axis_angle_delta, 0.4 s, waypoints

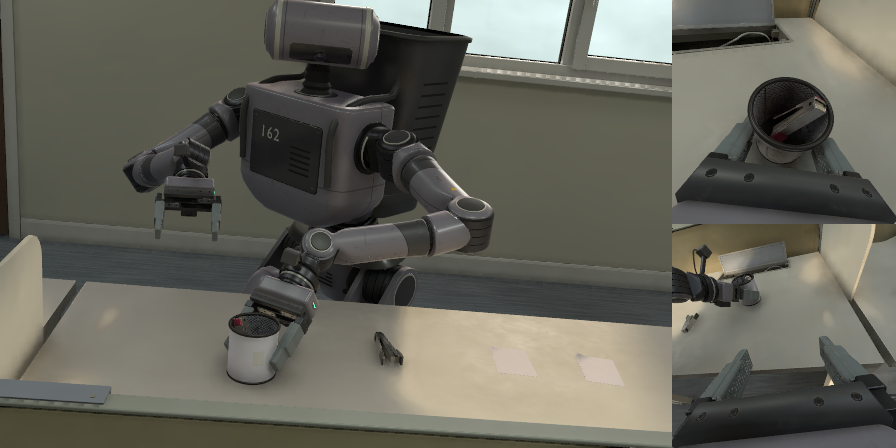R 485 103 106, 55 69 -47, 77 -63 -1, 94. L 599 432 35, 79 19 -58, 23 -97 -1, 74. Camera 1315 1185 612, -72 -62 -33, -68 73 10

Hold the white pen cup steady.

right position: 0.0 0.0 0.0; rotation: -0.72 0.16 -0.67 0.1
left position: 0.0 0.0 -0.2; rotation: 0.88 0.46 -0.06 0.3; gripper: 9.4
